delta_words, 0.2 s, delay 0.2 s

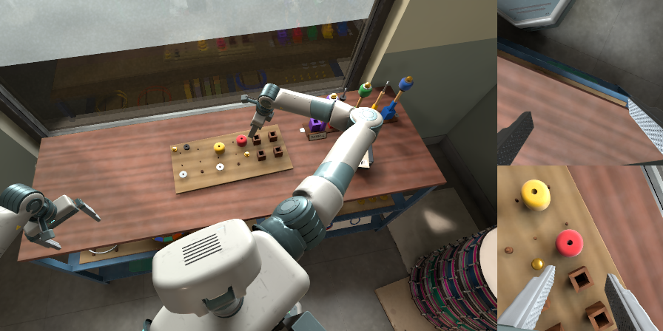R 13 1042 778, -22 96 16, 36 -8 93, 68. L -570 924 278, 0 100 0, -74 0 -67, 128. Base. Camera 1176, -1 87 49, 100 1 0

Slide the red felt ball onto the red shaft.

R left 57 down 56 away 2 tipnear 8 ccw 6 tipright 13 L right 0 tipaway 0 B500500500
